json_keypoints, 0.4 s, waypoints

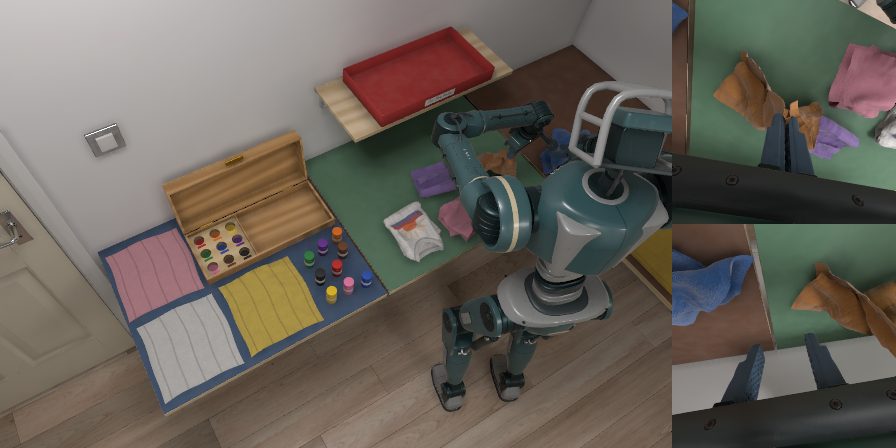R 457 -219 165, 59 33 -73, -49 87 0, 44. L 437 -38 203, 12 7 -99, -48 88 0, 2. Base. Camera -598 735 1570, 53 -10 -84, -17 -99 2
{"right": {"points": [385.5, -259.0, 252.7, 472.4, -246.9, 164.8, 440.7, -191.2, 164.5]}, "left": {"points": [422.9, -46.0, 322.2, 431.8, -28.0, 203.4, 442.5, -47.4, 203.3]}, "base": [0.0, 0.0, 0.000]}

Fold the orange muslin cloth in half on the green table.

{"right": {"points": [369.1, -256.6, 254.4, 467.8, -243.4, 180.2, 439.1, -186.1, 179.9]}, "left": {"points": [440.0, -43.6, 372.3, 444.5, -25.2, 253.2, 457.6, -46.8, 253.0]}, "base": [-0.1, 0.1, 0.000]}
